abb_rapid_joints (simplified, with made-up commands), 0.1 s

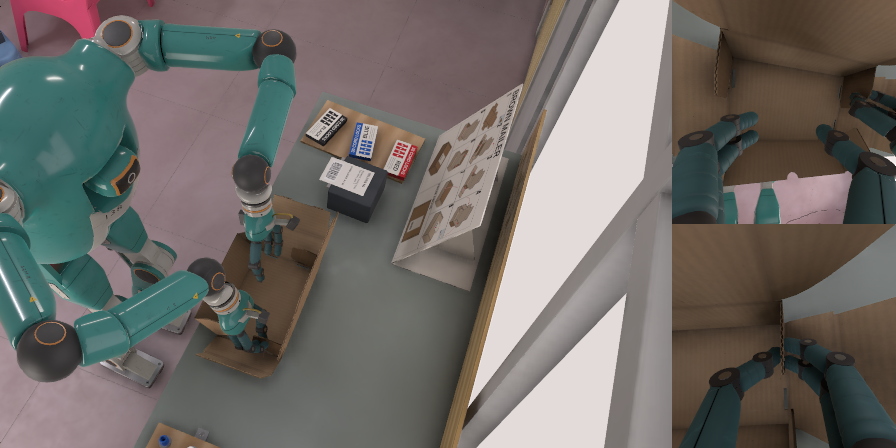R joints 105 63 -96 111 65 -62 170, 548 -167 56, 43 1 -90, 2 -100 0, 0, tips 0 -9 145, 12 6 145, -12 5 147. L joints 106 45 -80 103 -97 69 0, 497 -14 108, 21 -23 -95, 8 -96 25, 64, tips 0 45 145, 12 -36 147, -12 -36 147. Torso joints 444. Base. Camera 813 -632 1358, -14 52 -84, 93 36 6
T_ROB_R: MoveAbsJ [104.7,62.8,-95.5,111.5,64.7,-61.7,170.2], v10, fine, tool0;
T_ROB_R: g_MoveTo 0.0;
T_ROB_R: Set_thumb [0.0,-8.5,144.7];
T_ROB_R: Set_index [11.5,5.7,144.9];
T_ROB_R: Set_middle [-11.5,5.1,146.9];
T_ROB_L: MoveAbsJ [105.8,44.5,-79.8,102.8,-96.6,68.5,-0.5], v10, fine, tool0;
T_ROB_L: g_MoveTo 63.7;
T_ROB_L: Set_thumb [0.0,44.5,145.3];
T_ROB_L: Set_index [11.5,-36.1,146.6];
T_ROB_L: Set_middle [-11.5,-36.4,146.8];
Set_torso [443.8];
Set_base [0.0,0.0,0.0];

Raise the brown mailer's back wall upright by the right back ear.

T_ROB_R: MoveAbsJ [104.4,62.6,-95.7,111.2,65.0,-61.7,170.0], v30, fine, tool0;
T_ROB_R: g_MoveTo 0.2;
T_ROB_R: Set_thumb [0.0,14.9,131.1];
T_ROB_R: Set_index [11.5,-10.9,137.0];
T_ROB_R: Set_middle [-11.5,-16.7,135.0];
T_ROB_L: MoveAbsJ [98.0,56.9,-73.9,114.2,-97.2,56.7,3.0], v500, fine, tool0;
T_ROB_L: g_MoveTo 48.9;
T_ROB_L: Set_thumb [0.0,34.4,145.4];
T_ROB_L: Set_index [11.5,-31.3,146.6];
T_ROB_L: Set_middle [-11.5,-29.0,146.8];
